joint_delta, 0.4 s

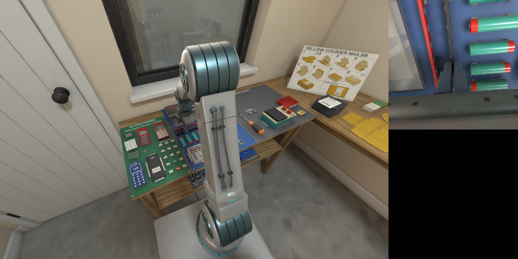R joints -1 22 -6 112 3 46 79, 512 -35 23, 0 0 -100, -100 -7 0, 3. Torso joints 357. Base. Camera -2 121 586, 64 -25 -72, -37 -93 0

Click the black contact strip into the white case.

R500452495514494533498497 B500500500
